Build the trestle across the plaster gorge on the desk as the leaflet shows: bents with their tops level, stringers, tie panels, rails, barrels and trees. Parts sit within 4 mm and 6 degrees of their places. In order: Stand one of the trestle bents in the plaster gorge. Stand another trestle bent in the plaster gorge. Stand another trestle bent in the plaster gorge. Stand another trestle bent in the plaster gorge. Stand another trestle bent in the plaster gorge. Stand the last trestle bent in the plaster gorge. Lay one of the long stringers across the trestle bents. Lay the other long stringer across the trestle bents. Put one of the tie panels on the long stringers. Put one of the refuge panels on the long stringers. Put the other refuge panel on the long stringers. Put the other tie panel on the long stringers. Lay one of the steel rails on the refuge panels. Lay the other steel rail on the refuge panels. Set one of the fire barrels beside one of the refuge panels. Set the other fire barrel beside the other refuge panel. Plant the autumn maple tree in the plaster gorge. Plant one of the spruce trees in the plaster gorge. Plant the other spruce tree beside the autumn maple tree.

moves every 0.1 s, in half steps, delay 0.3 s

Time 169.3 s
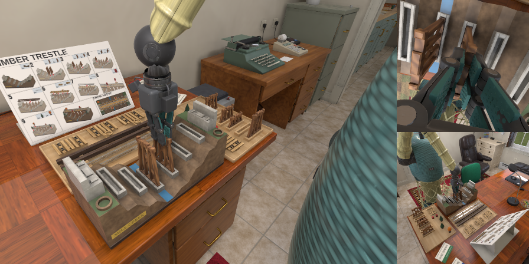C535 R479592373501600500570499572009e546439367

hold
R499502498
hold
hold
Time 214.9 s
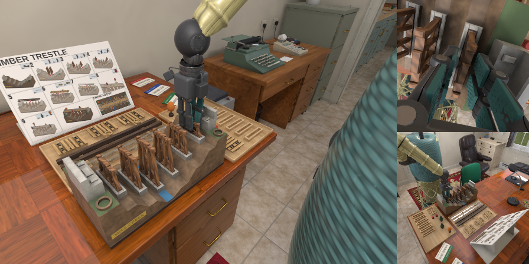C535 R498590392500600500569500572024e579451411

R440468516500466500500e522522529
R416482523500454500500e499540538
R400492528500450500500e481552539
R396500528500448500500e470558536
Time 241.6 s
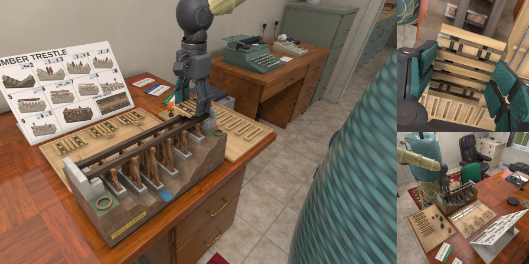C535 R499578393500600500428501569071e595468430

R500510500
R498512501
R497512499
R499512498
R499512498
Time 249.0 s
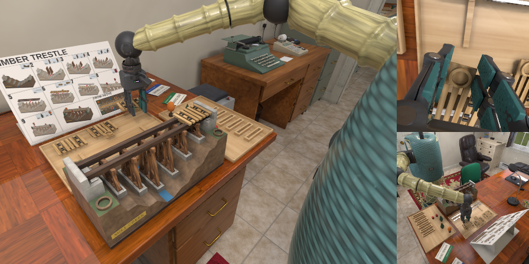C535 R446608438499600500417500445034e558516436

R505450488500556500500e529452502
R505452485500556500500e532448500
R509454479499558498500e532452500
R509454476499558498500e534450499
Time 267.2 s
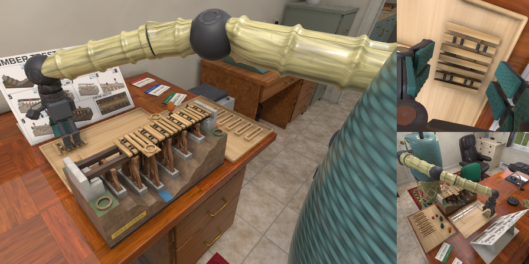C535 R394620402499600500428500569079e507533392

R495520499
R495526499499500498500
R497526499
R498520501
R497512502
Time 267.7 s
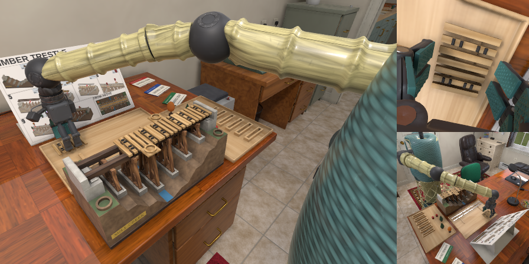C535 R393623402500600500428500569079e506536390

R496508500
hold
hold
R497502499500500500484
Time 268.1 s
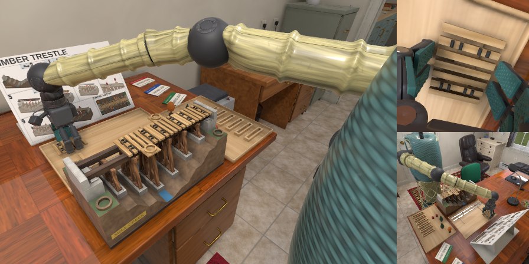C535 R393626402500600499428500569079e506538390

hold
hold
hold
hold
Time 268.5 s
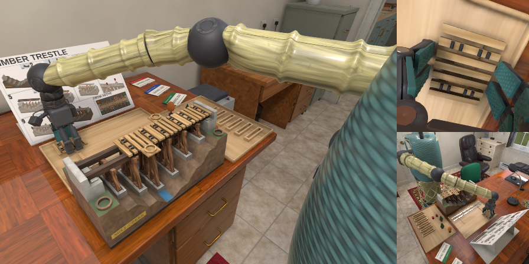C535 R393626402500600499428500569071e506538390

hold
R496504500502500499490
hold
R497498499
R499490498
R502472496
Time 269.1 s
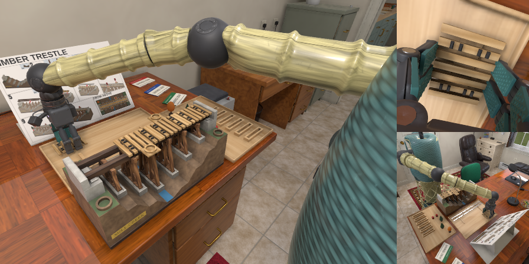C535 R393625402500600500428500569071e506538390

R509454488
R523440473e548416558
R538434457
R546434448
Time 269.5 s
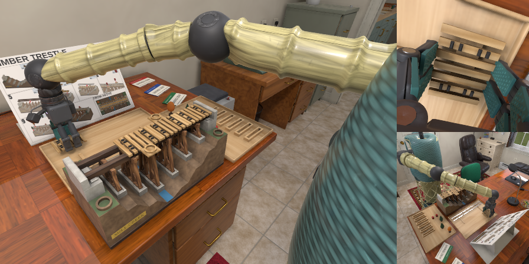C535 R394621401500600500428500569071e506535391

R552436442
R554438438e560404544
R554438438e560414539
R556442437
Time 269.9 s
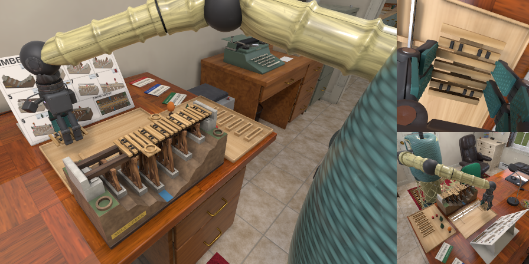C535 R405605390499600501428499569071e516512400

R556442437
R558442436
R558444436e558424520
R558444436e558430520
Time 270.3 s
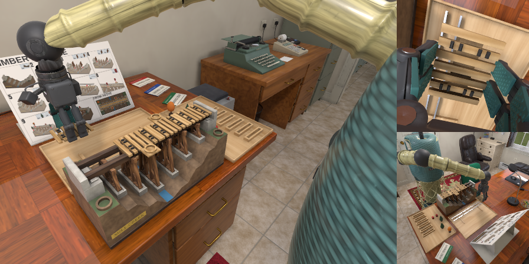C535 R417591376499600501428499569071e524496403

R555444436e557432515
R559448434e557432511
R560452433e558434508
R560462433e554438506
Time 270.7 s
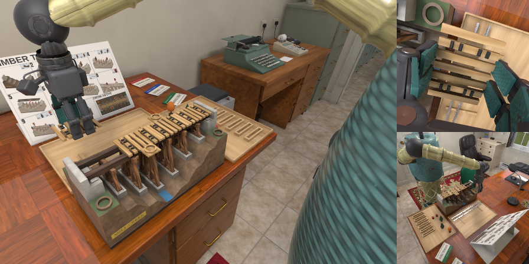C535 R431578363499600500428499569071e532482403

R558476432e550448506
R549504441e539464507
R537530456e528482512
R520542475
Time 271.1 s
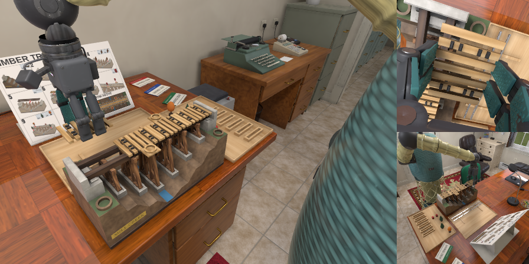C535 R444569348499600500428499569071e538470401

R507542489
R501530497
R499516498
R499508498
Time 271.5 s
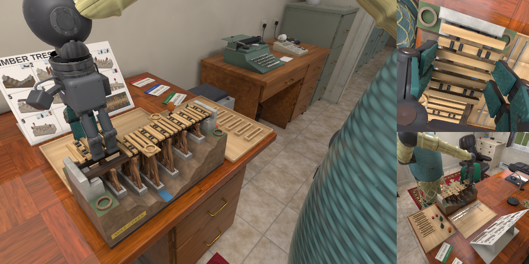C535 R450577342500600500428500570071e537470400

hold
hold
hold
hold
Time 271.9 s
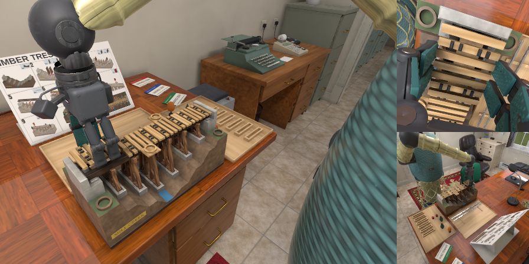C535 R450579342500600500428500570071e537471400

R497504499
R497508499501500502500
R500510500
R500512500
R497512499
R497512499
R497512499
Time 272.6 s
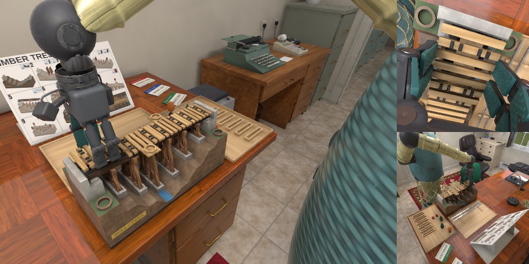C535 R450580342499600500428499569071e536471399

R499512498e524496521
R499512498
R497512499
R497512499
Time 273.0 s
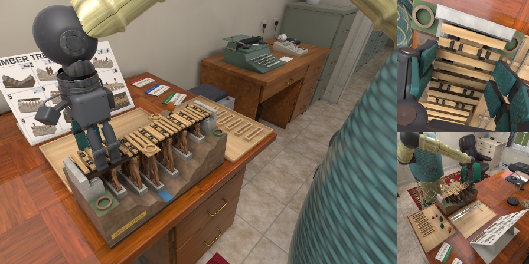C535 R450582342499600500428499569071e536472400

R497512499
hold
R499504498
hold
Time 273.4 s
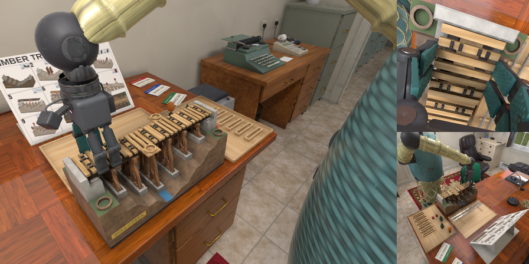C535 R450584342500600500428500569071e535473400

hold
hold
R498504501500500500510
hold
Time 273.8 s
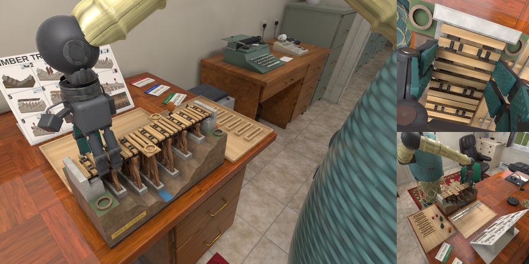C535 R450585342499600500428499569071e535473400

R497502499
hold
hold
hold
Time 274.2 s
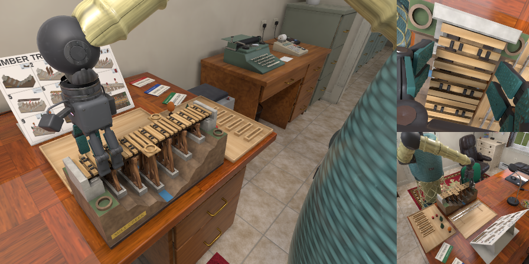C535 R450585342499600500428499569081e535473400

R499496498
R498488501
R496472509
R495462524500500500491e549478529
R491466552e556488544
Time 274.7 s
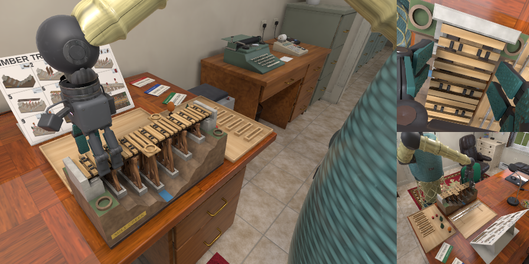C535 R450584342499600500428499569081e535472400

R484480581500500500481e556498553
R480494597e555506556
R481504603500500500489e553514555
R481510603e549518553
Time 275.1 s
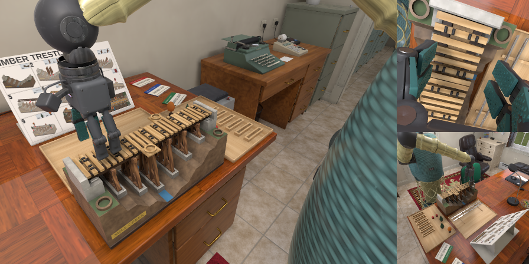C535 R449576351499600500428499569069e541472405

R481516603502500499488e544520548
R482532601e536526546
R481548592500500500488e530532543
R483568579e523540540
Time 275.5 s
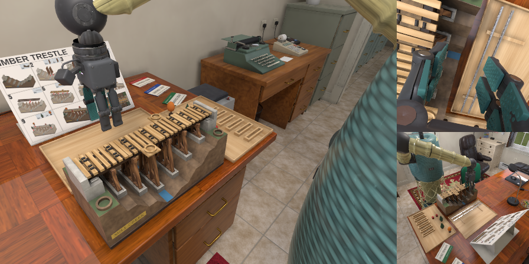C535 R445577373499600500428500569047e546478414

R487584565502500499489e516544535
R490594547e510546529
R491600533503500501496e508544526
R493598520e506542522
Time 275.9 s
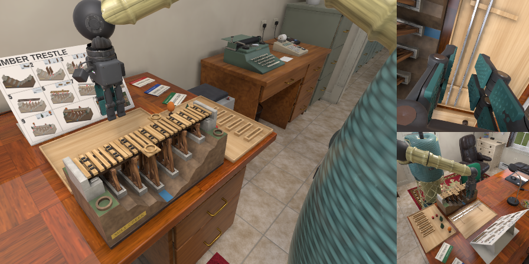C535 R442588393500600499428500569024e546489420

R497590511e507536519
R498574504
R498554501
R498532497
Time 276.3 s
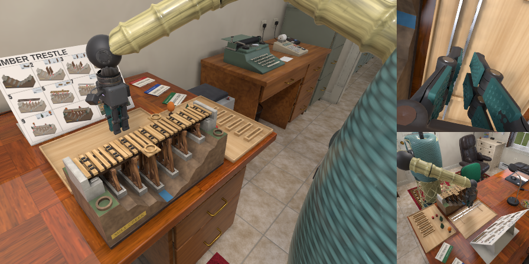C535 R440607400500600500428500569014e543499422

R499518498
hold
R499504498
hold
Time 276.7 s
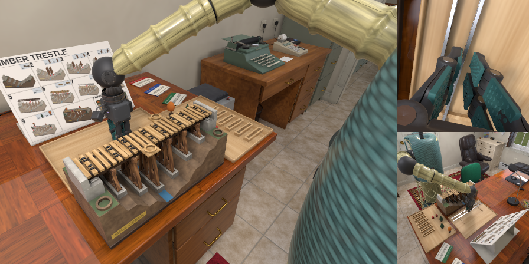C535 R440619400500600500428500569014e540506422

hold
hold
R497512499
R497522499
R499522498
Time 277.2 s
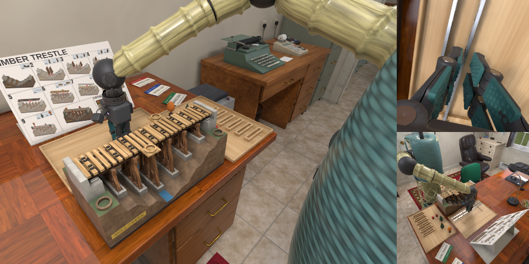C535 R440620400500600500428500569014e540506422

R500516500
R500510500
Re524498518
hold
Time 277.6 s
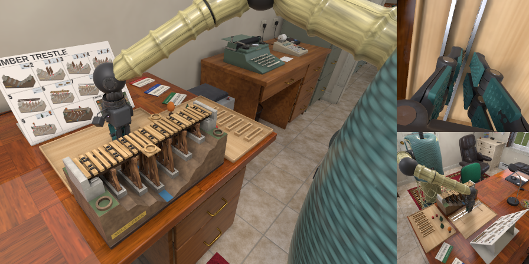C535 R440623400500600500428500569014e539508422

R498502501499500498486
hold
hold
hold
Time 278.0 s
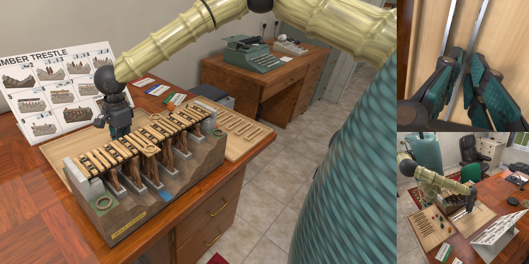C535 R440624400500600500428500569014e539509423

hold
hold
R499496498
R499486498
R499464498
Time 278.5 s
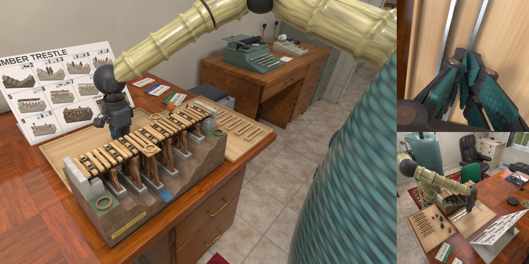C535 R440624400500600500428500569004e539509423

R499442498
R502420496e545442513
R505406493e548436511
R508398491e552432509
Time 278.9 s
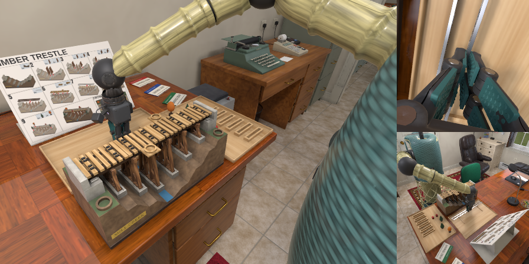C535 R440616400500600500428500569004e541504422

R513398486e555430507
R519400477e559428505
R529406470500500500500e563430505
R544420456e569432507
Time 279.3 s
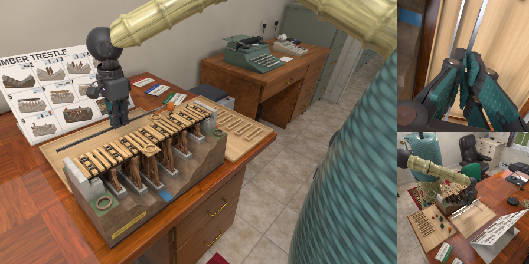C535 R443594398500600500428500569004e547491422

R557438444e571436507
R568466433e569444507
R572490428e564454507
R568504430e558462508
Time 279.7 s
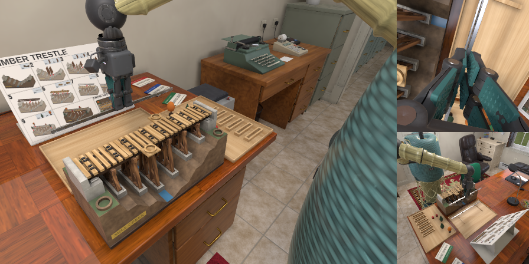C535 R452575389499600501428499569004e557477420

R562510436e551470508
R548518451
R530522469
R513520483
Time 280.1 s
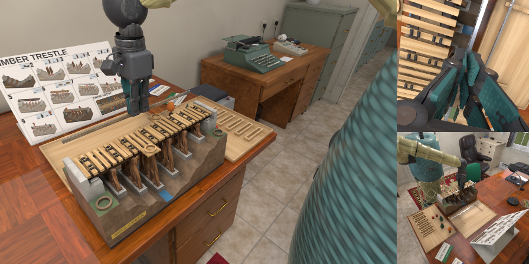C535 R467574374499600500428499569004e563469419

R503516494
hold
hold
hold
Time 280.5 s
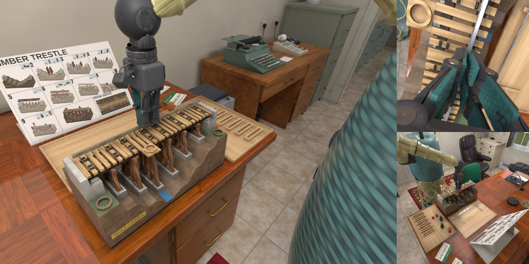C535 R472578370500600500428500569004e563468418

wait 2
R497506499
R498510501
R500510500
R499510498501500502500
R499512498
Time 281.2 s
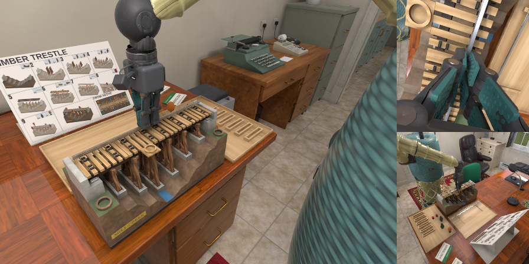C535 R472579370500600500428500569004e563469419

R499512498
hold
R497504499
hold
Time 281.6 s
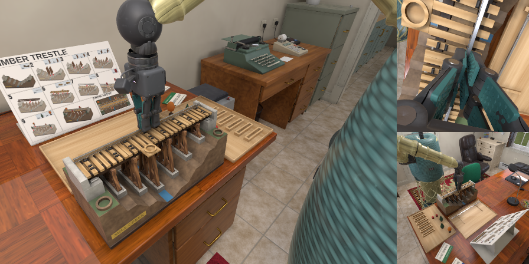C535 R472581370499600500428499569004e563469418

hold
hold
R499502498500500500510
R499502498500500500508
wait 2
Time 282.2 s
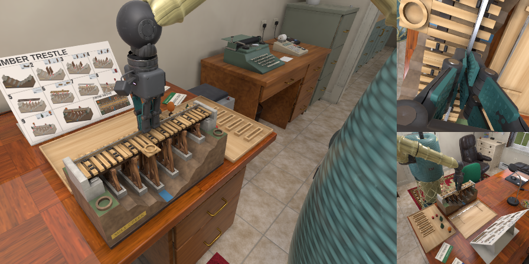C535 R472581370499600500428499569004e562469418

hold
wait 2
R498496501
R497490502
R485480511e535496517
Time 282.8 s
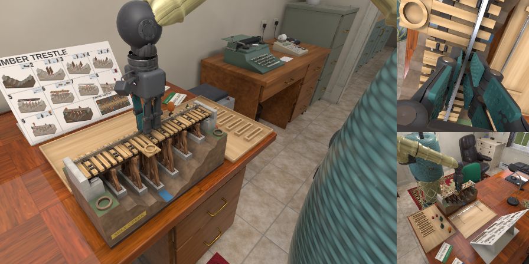C535 R472581370499600500428499569014e562469418

R472476523e532502519
R452478541e522506517
R438484557e512514516
R431496561e502522515
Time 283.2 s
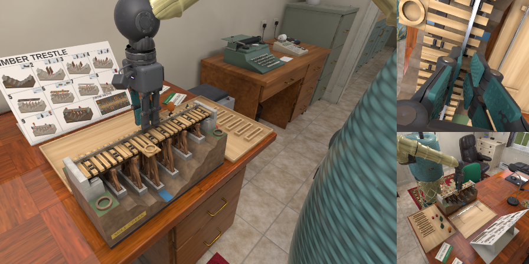C535 R469577373499600500428499569014e563469419

R433512560e496528516
R442540555500500500500e491534517
R453568543e488542519
R466588529e488546519
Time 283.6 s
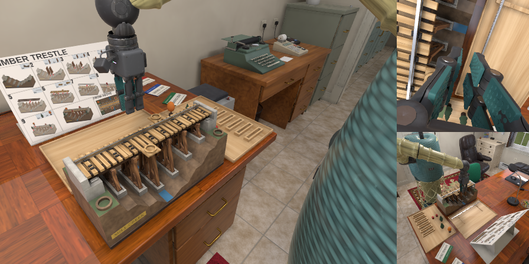C535 R455575386500600500428500569014e558476420

R475598521e492544518
R485602513e495546519
R490600506e497544518
R494594506e499540519
